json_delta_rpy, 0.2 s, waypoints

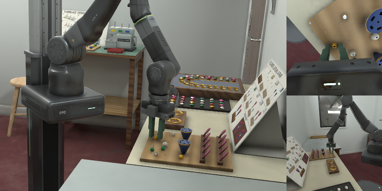R 525 118 20, 0 0 -100, 94 34 0, 25. Base. Camera 1569 -739 538, -77 58 -27, 59 81 6

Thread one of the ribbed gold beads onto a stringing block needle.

{"arm": {"position": {"x": 0.1, "y": 0.3, "z": 0.2}, "grip": 0.00}, "base": {"forward": 0.1, "left": -0.1, "turn_left": 0.0}}
